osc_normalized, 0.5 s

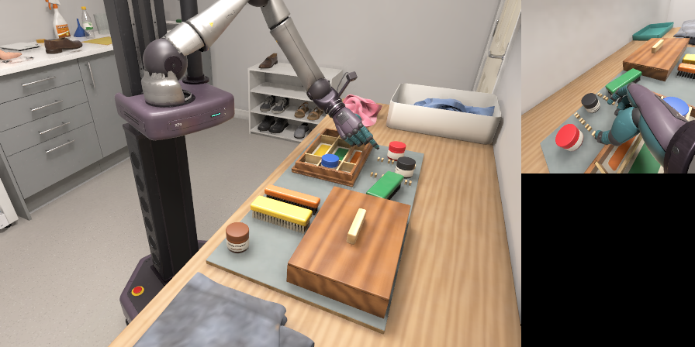R 428 484 898, 50 56 -66, 75 -67 1, 41, tips 15 9 124, 15 85 126, 6 43 74, -9 40 66, -21 39 59. Base. Camera 963 -409 1359, -66 55 -51, 64 77 0

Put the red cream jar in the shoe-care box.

[0.132, 0.473, -0.056, 0.036, -0.012, -0.060, 0.08, 0.000, 0.000, 0.000, 0.000, 0.000, 0.000, 0.000, 0.000, 0.000, 0.000, 0.000, 0.000, 0.000, 0.000, 0.000, 0.000, 0.000, 0.000]
